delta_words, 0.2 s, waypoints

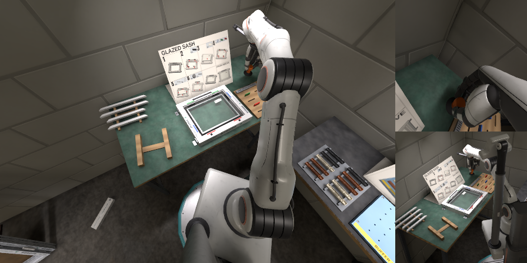R 325 577 781, -5 100 -1, 81 5 59, 22, tips 22 42 177, 34 83 176, 8 87 176, -15 61 79, -31 59 72. Base. Camera 698, 0 88 48, 100 0 0

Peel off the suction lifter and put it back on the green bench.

R right 18 down 68 away 20 tipaway 1 cw 7 tipright 3 close 14t502535488i497484494m500482491r500500499l501499501 B500500500
